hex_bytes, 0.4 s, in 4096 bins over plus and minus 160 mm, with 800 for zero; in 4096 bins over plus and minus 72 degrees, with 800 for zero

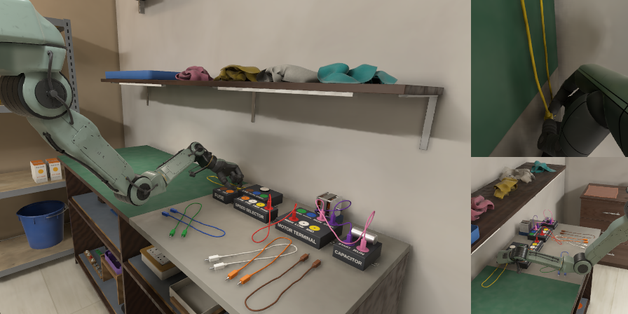R 29 457 1207, 60 69 -41, 57 -1 82, 0, tips 23 43 127, 25 70 129, 8 53 77, -13 50 69. Base. Camera 468, 1 25 97, 100 -3 0

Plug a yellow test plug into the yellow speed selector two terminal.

47273764E8668FEA7AFFF8098187EE80C7DF7F18008007F37F381C7F3800800800
